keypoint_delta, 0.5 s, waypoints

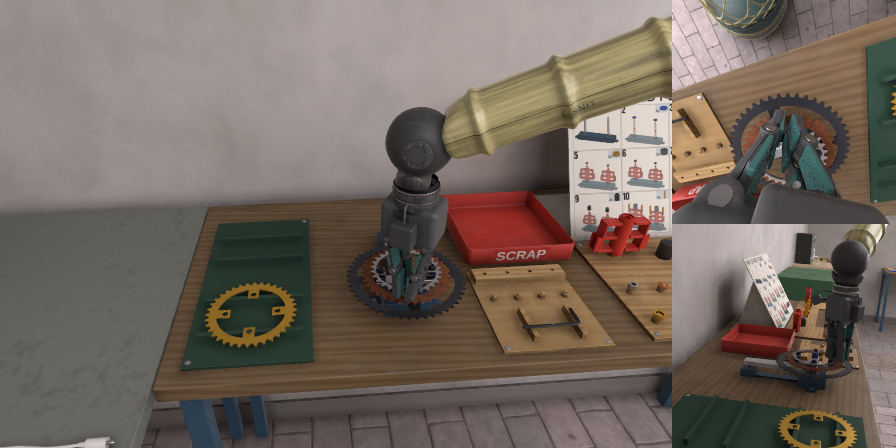R 103 464 547, 0 100 1, -87 0 49, 8. Camera 558, -1 55 84, 100 2 0

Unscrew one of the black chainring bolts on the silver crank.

R515501501491500524506500475
